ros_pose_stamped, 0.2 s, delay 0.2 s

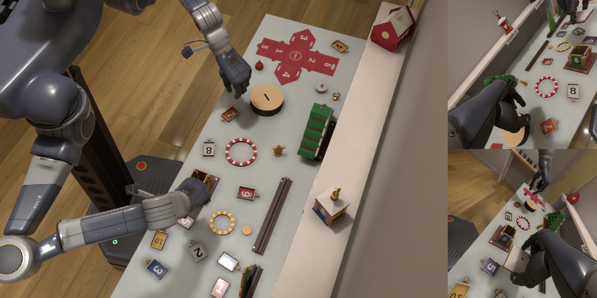R 335 -225 134, 0 2 -100, 28 96 2, 36, tips 15 11 125, 14 80 126, 7 44 69, -9 41 61, -21 40 55. L 374 146 153, 0 0 -100, -80 60 0, 8, tips 15 -30 124, 16 -63 125, 7 -44 75, -10 -41 66, -22 -39 60. Base. Camera 566 -665 1208, -14 49 -86, 98 21 -4
right_pose: {position: {x: 0.3351, y: -0.2249, z: 0.1344}, orientation: {x: -0.142, y: -0.990, z: -0.008, w: 0.002}}
right_gripper: {position: 0.0356}
right_thumb: {thumb_x: 0.0151, thumb_y: 0.0113, thumb_z: 0.1247}
right_index: {index_x: 0.0144, index_y: 0.0797, index_z: 0.1257}
right_middle: {middle_x: 0.0066, middle_y: 0.0440, middle_z: 0.0685}
right_ring: {ring_x: -0.0095, ring_y: 0.0409, ring_z: 0.0610}
right_little: {little_x: -0.0211, little_y: 0.0404, little_z: 0.0549}
left_pose: {position: {x: 0.3740, y: 0.1459, z: 0.1528}, orientation: {x: -0.447, y: 0.894, z: 0.001, w: 0.000}}
left_gripper: {position: 0.0080}
left_thumb: {thumb_x: 0.0148, thumb_y: -0.0305, thumb_z: 0.1242}
left_index: {index_x: 0.0157, index_y: -0.0631, index_z: 0.1253}
left_middle: {middle_x: 0.0066, middle_y: -0.0439, middle_z: 0.0746}
left_ring: {ring_x: -0.0097, ring_y: -0.0407, ring_z: 0.0657}
left_little: {little_x: -0.0217, little_y: -0.0393, little_z: 0.0595}
base: {forward: 0.0000, left: 0.0000, turn_left: 0.000}

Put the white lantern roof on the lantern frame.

right_pose: {position: {x: 0.3242, y: -0.1370, z: 0.1411}, orientation: {x: -0.109, y: -0.994, z: -0.012, w: 0.000}}
right_gripper: {position: 0.0208}
right_thumb: {thumb_x: 0.0152, thumb_y: 0.0155, thumb_z: 0.1245}
right_index: {index_x: 0.0147, index_y: 0.0753, index_z: 0.1256}
right_middle: {middle_x: 0.0066, middle_y: 0.0440, middle_z: 0.0684}
right_ring: {ring_x: -0.0095, ring_y: 0.0410, ring_z: 0.0609}
right_little: {little_x: -0.0208, little_y: 0.0403, little_z: 0.0547}
left_pose: {position: {x: 0.3740, y: 0.1459, z: 0.1527}, orientation: {x: -0.447, y: 0.894, z: 0.001, w: 0.000}}
left_gripper: {position: 0.0075}
left_thumb: {thumb_x: 0.0149, thumb_y: -0.0309, thumb_z: 0.1239}
left_index: {index_x: 0.0156, index_y: -0.0632, index_z: 0.1252}
left_middle: {middle_x: 0.0066, middle_y: -0.0439, middle_z: 0.0747}
left_little: {little_x: -0.0215, little_y: -0.0393, little_z: 0.0596}
